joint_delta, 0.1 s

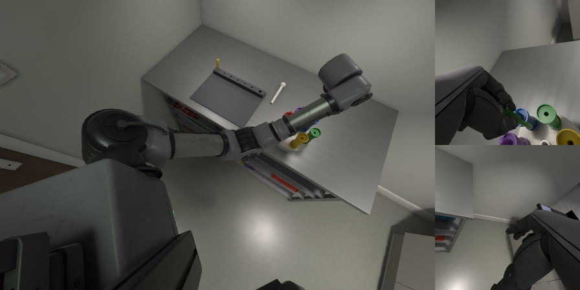R joints -9 120 130 72 -39 61, 486 -386 1225, 0 0 -100, 100 0 0, 96, tips 15 -12 123, 26 105 124, 5 106 125, -16 106 122, -40 102 103. L joints 52 -6 74 -3 -88 -2, 702 212 1115, 0 0 -100, -100 9 0, 8, tips 15 -34 124, 21 -56 125, 5 -58 125, -12 -43 56, -28 -40 51. Torso joints 766. Base. Head 69 69. Camera 180 52 1613, 13 34 -93, 93 -36 0

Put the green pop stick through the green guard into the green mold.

R501499500500500500500 L516464443476539501492t500490497i500505498m500508496r500500500l500500500 B500500500
